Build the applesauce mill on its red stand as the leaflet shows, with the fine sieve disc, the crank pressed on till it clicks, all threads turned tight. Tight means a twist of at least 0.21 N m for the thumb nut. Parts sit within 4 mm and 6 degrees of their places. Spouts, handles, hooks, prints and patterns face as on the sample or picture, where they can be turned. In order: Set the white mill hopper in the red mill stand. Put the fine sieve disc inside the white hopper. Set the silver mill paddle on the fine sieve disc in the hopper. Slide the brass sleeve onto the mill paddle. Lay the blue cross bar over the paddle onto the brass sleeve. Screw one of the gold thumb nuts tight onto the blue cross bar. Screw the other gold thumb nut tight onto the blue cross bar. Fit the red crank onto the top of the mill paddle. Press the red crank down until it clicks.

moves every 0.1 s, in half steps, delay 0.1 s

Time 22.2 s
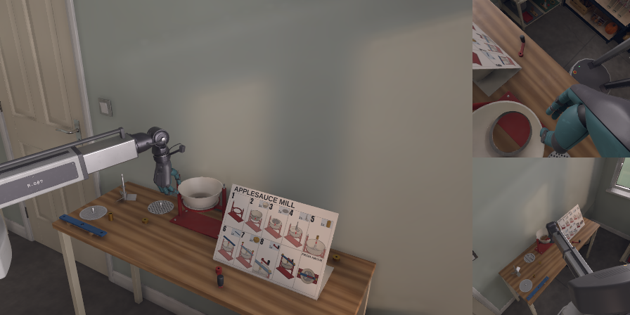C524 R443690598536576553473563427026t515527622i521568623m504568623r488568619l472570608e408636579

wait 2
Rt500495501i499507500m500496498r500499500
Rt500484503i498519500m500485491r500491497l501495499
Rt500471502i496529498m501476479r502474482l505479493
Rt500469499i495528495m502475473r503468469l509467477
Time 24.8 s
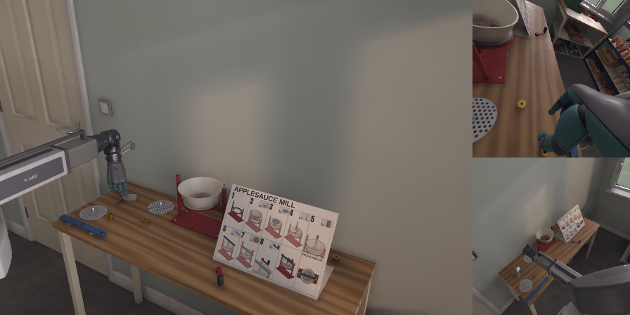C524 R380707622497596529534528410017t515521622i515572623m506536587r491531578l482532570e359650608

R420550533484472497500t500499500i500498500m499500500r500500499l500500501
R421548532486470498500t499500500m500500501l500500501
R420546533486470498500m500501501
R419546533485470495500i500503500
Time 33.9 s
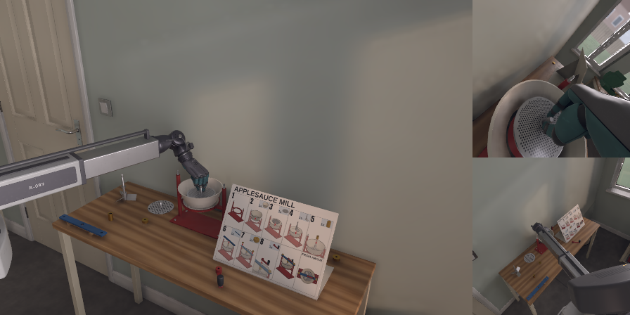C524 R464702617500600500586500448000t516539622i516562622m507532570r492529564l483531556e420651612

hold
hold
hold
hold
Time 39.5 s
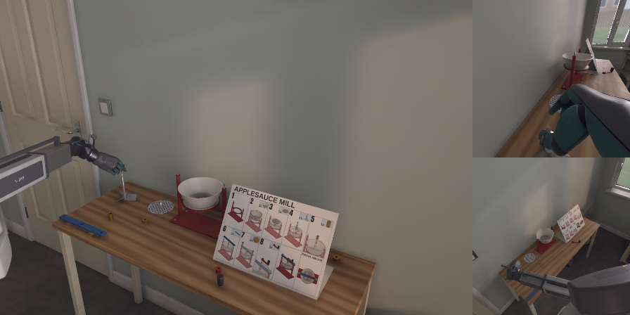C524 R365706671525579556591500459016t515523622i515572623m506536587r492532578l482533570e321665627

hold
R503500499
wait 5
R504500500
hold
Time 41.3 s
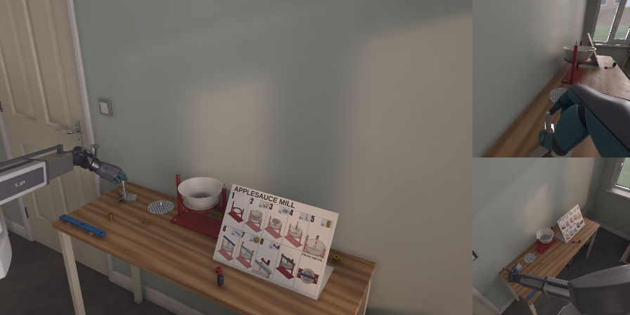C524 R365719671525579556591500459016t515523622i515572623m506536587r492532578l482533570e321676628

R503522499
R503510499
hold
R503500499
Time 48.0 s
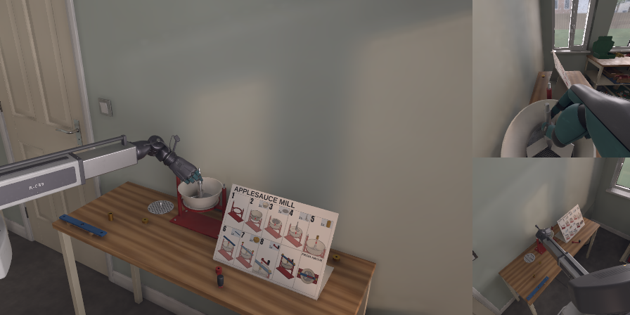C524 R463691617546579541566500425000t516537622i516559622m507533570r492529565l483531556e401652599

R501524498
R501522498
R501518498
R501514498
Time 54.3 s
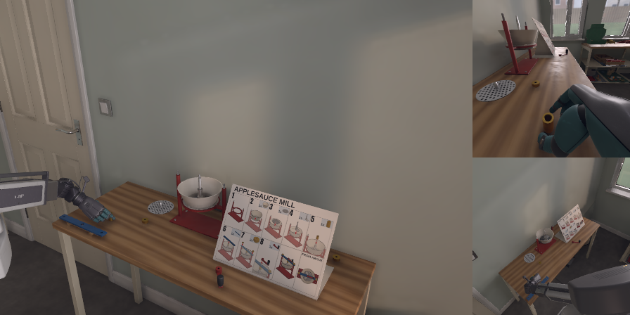C524 R361741625543579544571500429023t515519622i515577623m506536587r491532578l481532570e314693598

Rt500503500i500497500
Rt500506500i500493500
Rt500509500i500490500
Rt500511500i500489499
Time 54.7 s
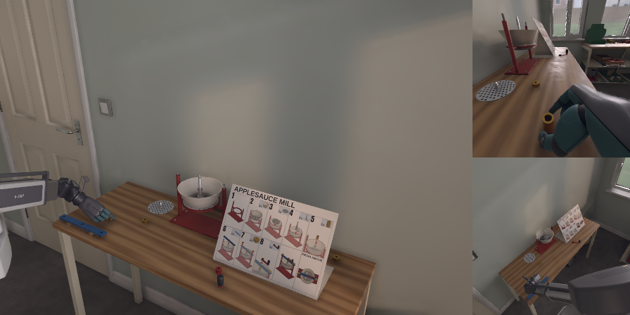C524 R361741625543579544571500430017t515522622i515572623m506536587r491532578l481532570e314693598

Rt500504500i500497500
Rt501503499i501495499m500499499r500499498l501500499
Rt501507498i501491499m500498496r500499496l501499497
Rt501510497i502488498l502499496
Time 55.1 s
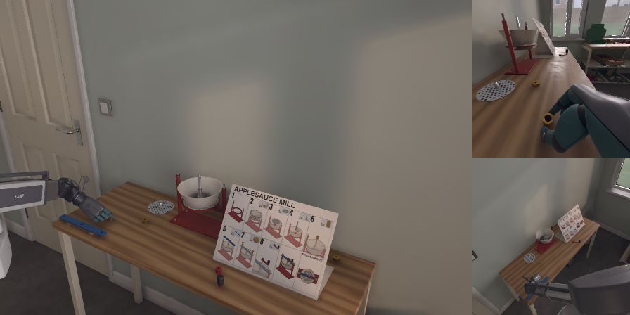C524 R361741625543579544571500430006t515529621i516565622m506536586r491531578l482532570e314693598

Rm500498496r500499496l502499496
Rt501512497i502489498m500498496r500499496l502500496
Rt501513496i501489497m501498496r500499496l501500496
Rm501499496r500499496l501499496
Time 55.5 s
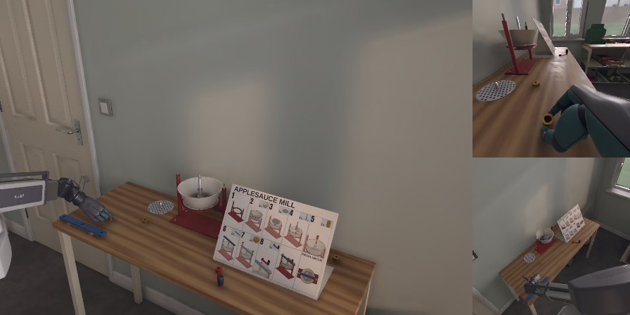C524 R361741625543579544571500429003t515530622i516562622m506533581r492530573l483531564e314693598

Rm500499496r500499496l501499496
Rm500499496r500499496l501500496
Rm500499496r500499496
R502490501m500499496r500499496l500500498
R502470501m500500496r500500496l500500498
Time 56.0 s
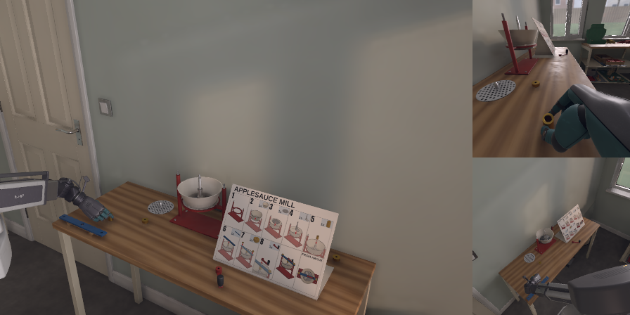C524 R361741625543579544571500430001t515531621i516562622m507532576r492529568l484531559e314693598

R508452502500498500500
R517444506500496500500
R530440516500494500500m500501498r500500497
R545442526500494500500
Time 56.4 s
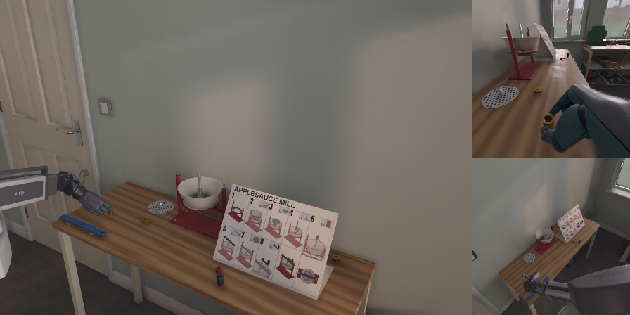C524 R363732626542579544572500431001t515531621i516562622m507532572r492529565l483531556e315686598

R549456527500494500500
R539474520
R521488512501498498500
R509496504
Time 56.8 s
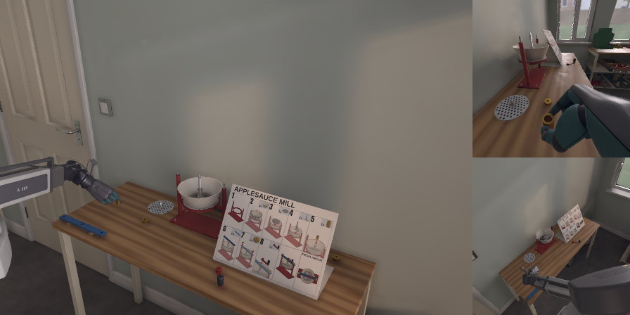C524 R371722631540579546575500433002t515531621i516562622m507533571r492528564l483531556e323678601

hold
hold
hold
B501497500
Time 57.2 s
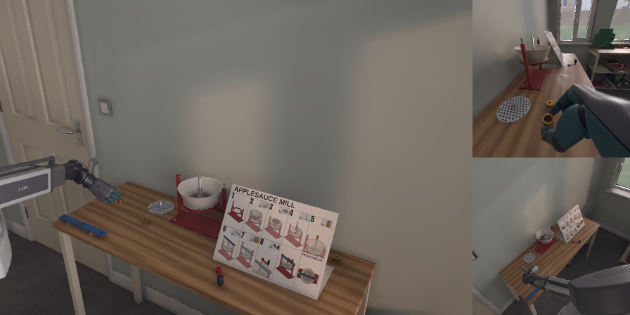C524 R372722632541579546575500434002t515531621i516562622m507533571r492528564l483531556e323678602

B505490500
B510479500
B514468500
B518458500
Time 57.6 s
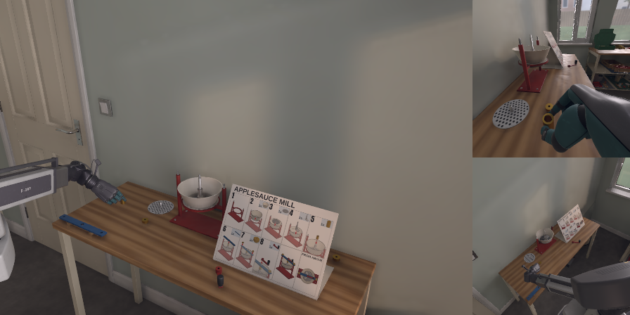C524 R378722628541579546575500434002t515531621i516562622m507533571r492528564l483531556e328678599

B522451499
B525445499
B526442500
B526442500
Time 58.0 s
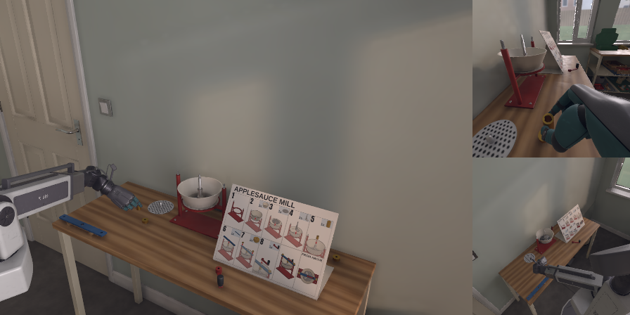C524 R400722616541579546575500434002t515531621i516562622m507533571r492528564l483531556e347678587

B525443500
B524447500
B521453500
B517461499
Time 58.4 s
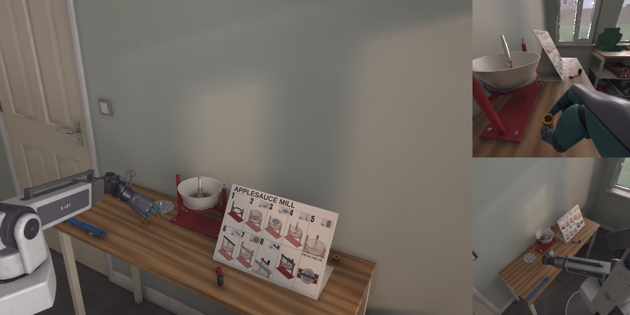C524 R422722602541579546575500434002t515531621i516562622m507533571r492528564l483531556e370678574

B513470499
B509481500
hold
hold
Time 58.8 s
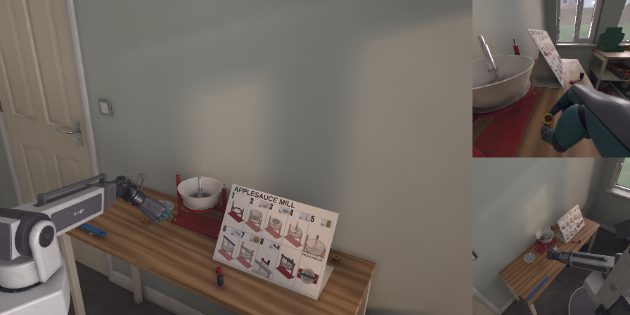C524 R433722595541579546575500434002t515531621i516562622m507533571r492528564l483531556e383678566

hold
hold
hold
R504466495500498500500
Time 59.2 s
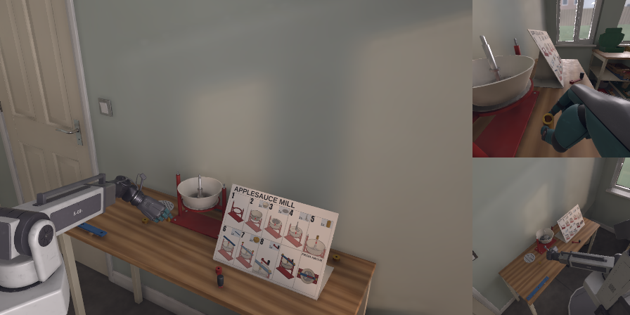C524 R433722596541579546575500434002t515531621i516562622m507533571r492528564l483531556e383678566

R506430492500494500500
R510406489500492500500
R513398491500492500500
R522396495500492500500
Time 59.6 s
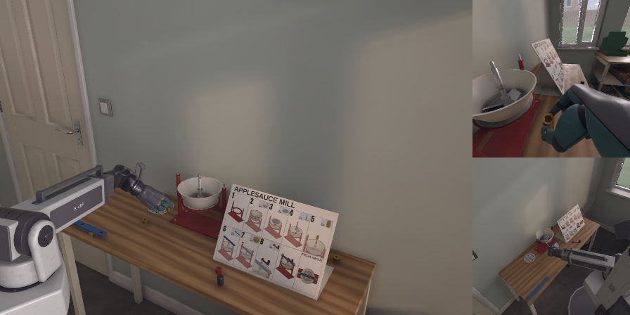C524 R434706594539579548578500437002t515531621i516562622m507533571r492528564l483531556e384667563

R535400501500492500500
R554412516500492500500
R570428535501492498500
R578442550501492498500
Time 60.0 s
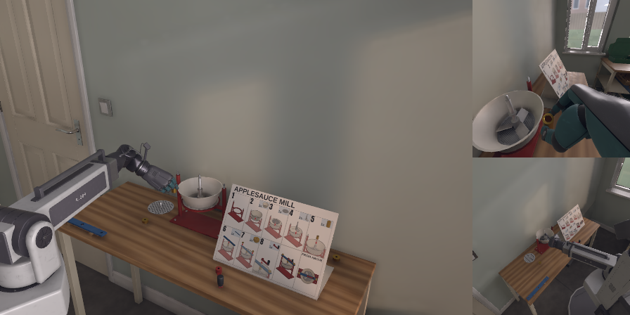C524 R442686596535579550581500442002t515531621i516562622m507533571r492528564l483531556e390649561

R579454559503492499500
R579466568503492499500
R574478568501492498500
R556490550
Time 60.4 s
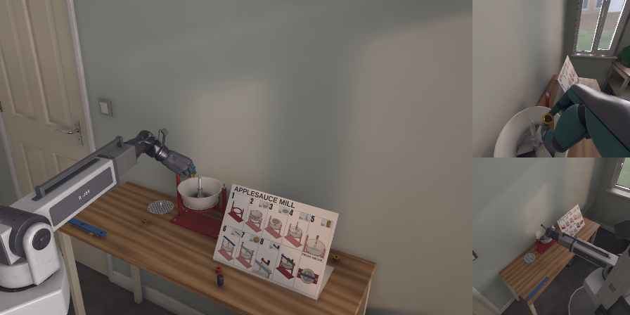C524 R459676610532579552585500447002t515531621i516562622m507533571r492528564l483531556e405641572

R532498530500498500500
R515502511502498501500
R504502502
hold
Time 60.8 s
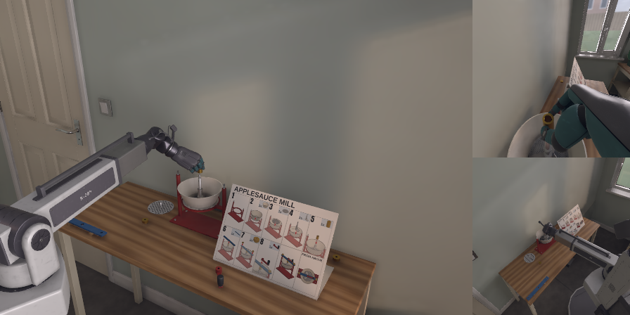C524 R465676615531579553586500449002t515531621i516562622m507533571r492528564l483531556e413639579

hold
hold
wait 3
R502510505
R502522510
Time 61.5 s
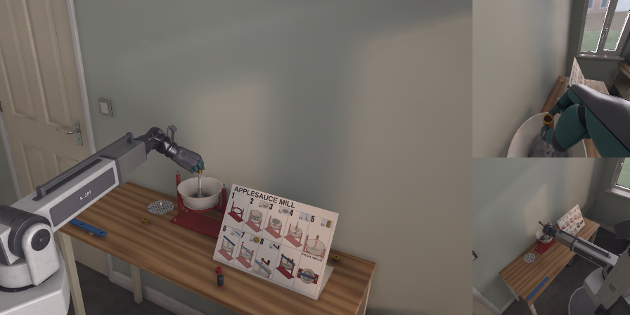C524 R465676616531579553586500449002t515531621i516562622m507533571r492528564l483531556e412640578

R501530507
R502532501
R503534499t503513496m500500499
R503534497
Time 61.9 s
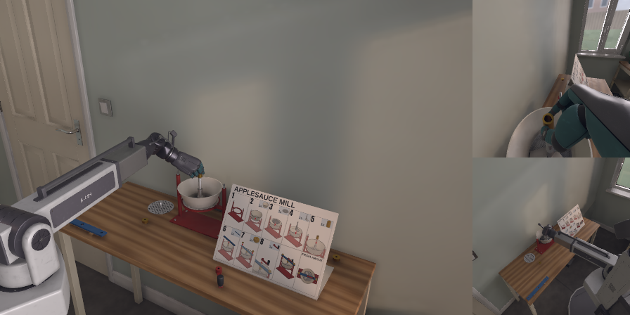C524 R464683617531579553586500449002t515531621i516562622m507533571r492528564l483531556e412645580

R503534499
R503536499
R503536499t500512496
R501534498
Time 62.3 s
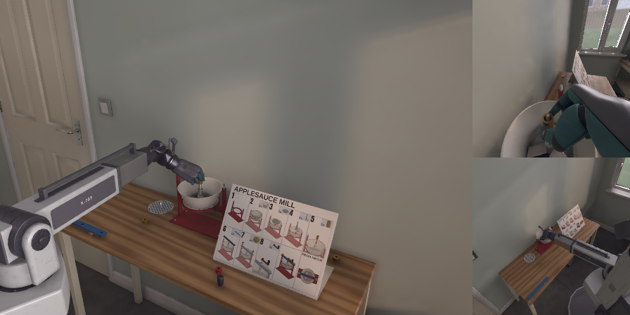C524 R465691617531579553586500449002t517531621i516563622m507533570r492528564l483531556e412651580

R501526498
R503518499
hold
R503502499
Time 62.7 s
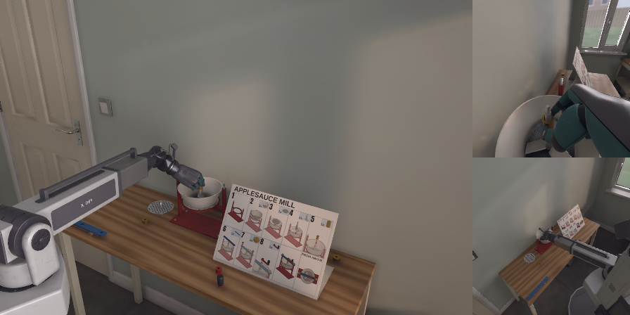C524 R464696617531579553586500449002t516531621i516563622m507533570r492528564l483531556e412656580

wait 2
Rt500506498i501494499r500500499
R503498499t500501500i500501500r500500501
Rt500499500r499500500
R503496499t500499500r500500499
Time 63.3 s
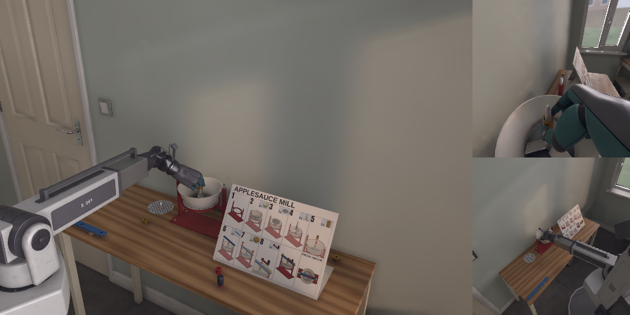C524 R464696617531579553586500449003t516530622i516564622m507533570r492528565l483531556e412657580

R503494499t500499500i500501500r500500499
R503490499t500499500
R503470499t501495500i500505500m500500501r500500501l500500501
R501450498t500491500i500509501m500502505r500501506l499500505
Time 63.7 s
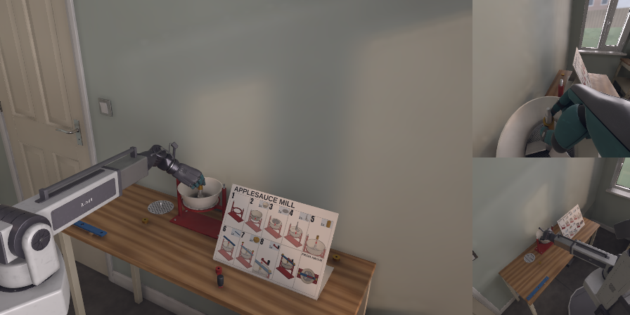C524 R465694617531579553586500449005t516529622i516565622m507533570r492528565l483531556e412655580

R501438498m500501510l500499507
R503438499t499495500i499505500m499502512r499502509l499501507
R504436500i499502500m499501507r499502508l500501507
R503440499m500502504r499501503l500501503
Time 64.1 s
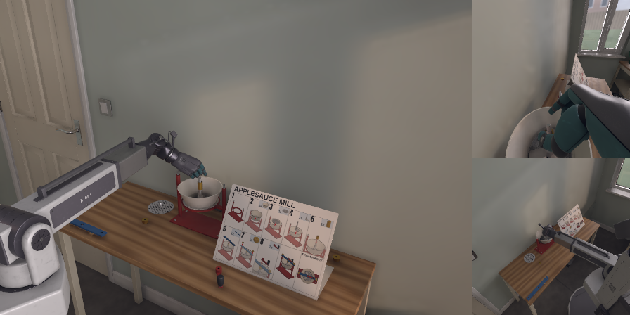C524 R464681617531579553586500449018t515520622i515574623m507534581r492530573l482531563e412645580

R502464501i500501500m500501503r500501503l500501506
Rm500501503
R503500499r500501502
Rm500501502l500501502
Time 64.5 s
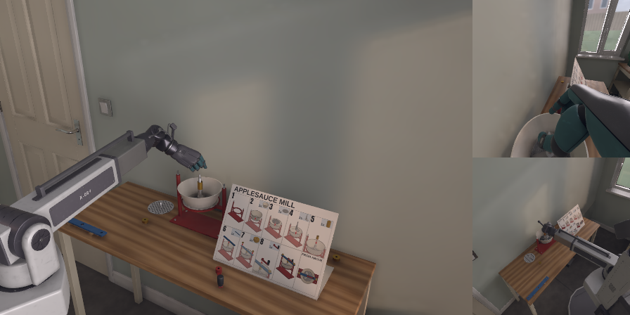C524 R464674617531579553586500449020t515520622i515574623m506536585r492531578l482532569e412638580

Rm500500502
hold
Rt500499501i500502500m500500502
Rt500493502i501509500m499505509l500500501
Rt500483502i502519498m498525528
Rt500476500i505524497m498545535
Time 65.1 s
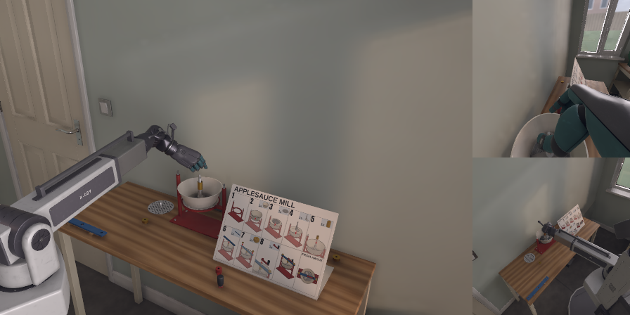C524 R464674617531579553586500449028t515516623i516580623m506539592r491532578l482532570e412638580

Rt500477498i506520496m500555525
Rt500485498i506512497m502542510
Rm502528501
hold
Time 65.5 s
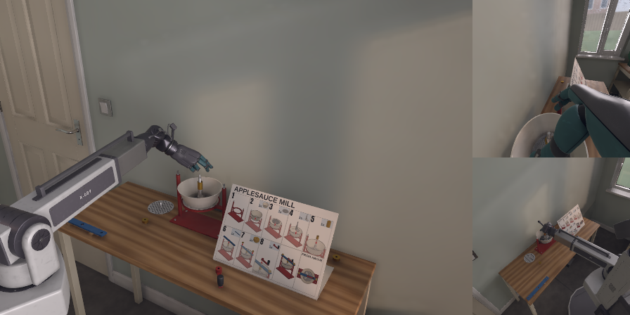C524 R464674617531579553586500449093t515491622i522603619m506595623r491532578l482532570e412638580

hold
R470498497495488502500t500503500i501497501m500494499
R436498495491476505500t500507500i501494502m500489500
R413504493489470506500t500510500i500491503m500489500
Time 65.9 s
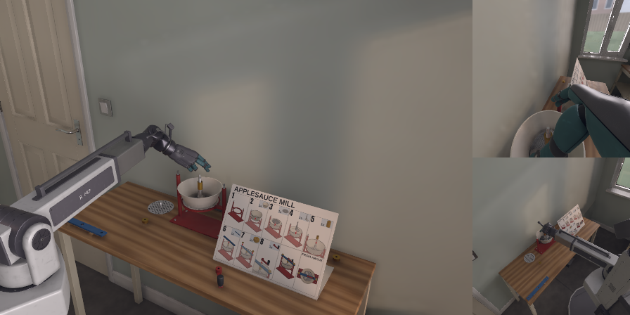C524 R460674617527580553589500454093t515492622i524602620m506600623r491532578l482532570e411638579

R402510492486468507500t500511500i500490503m500491500
R398518492486466507500t500511500i500490502m500491500
R400524493487464505500t500511500i500490501m500490500
R401528494487464505500t500510500i500489501m500490500
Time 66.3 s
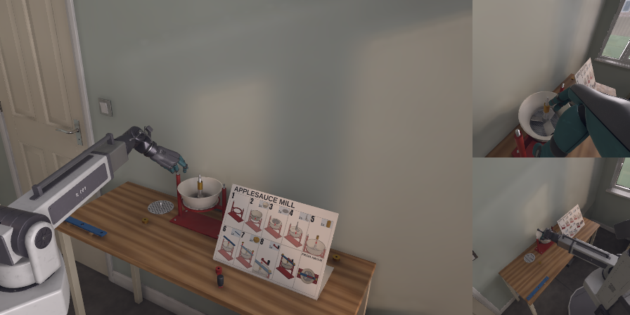C524 R437677615512586549597500477069t515505622i524590623m506588623r491532578l482532570e397637571

R401530494485466504500t500508500i500494500m500495500
R401534494486466502500t500507500i500495500m500496500
R403536495487464500500i500497500
R404540493485464500500t500497500i500499500m500497499
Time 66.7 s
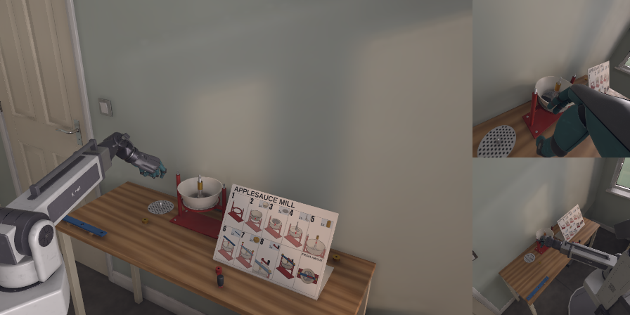C524 R415684614499591541600500503051t515515622i524581623m506580623r491532578l482532570e383641566

R406544494485464500500t500502499i500496500m500495499r500499497l501500498
R409550495485464500500t500499500i500499500m501500500r500500499l500500501
R411556496486466498500m500501500l500500501
R413558497486466496500t500501500r500500501
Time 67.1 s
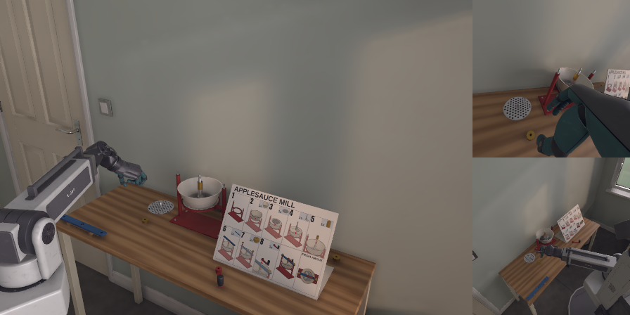C524 R393695612491595529596500529048t515515622i524578623m507577623r491531577l482532570e371647562

R414562495486464496500
R414562495486464496500
R414560495486466496500
R414558495487466494500
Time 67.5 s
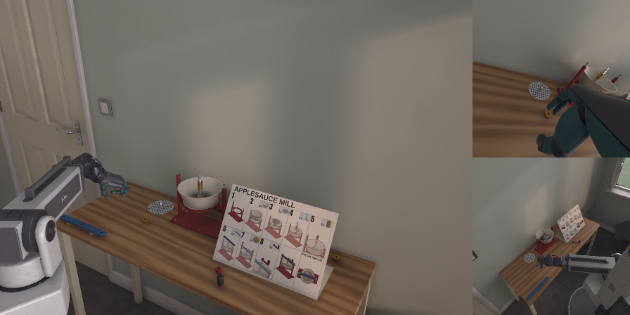C524 R374708611490598517585500553047t515516622i524579623m506579623r491532579l482532571e359656560

R412558494488466492500
R409558495490464493500
R411558496491464491500
R412558494491466491500
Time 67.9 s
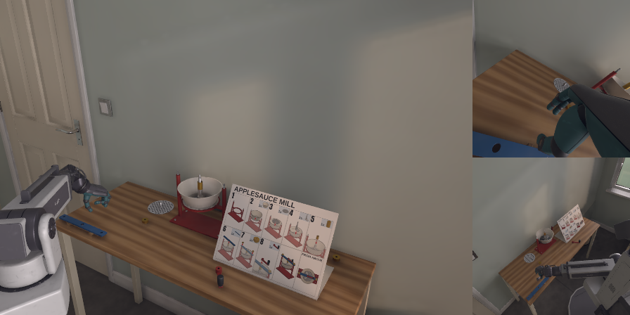C524 R353721610494600506568500573047t515516622i524579623m506579623r491532579l482532571e346666560

R415554494491468491500
R438538496494476493500
R468520498497486497500
R489508499
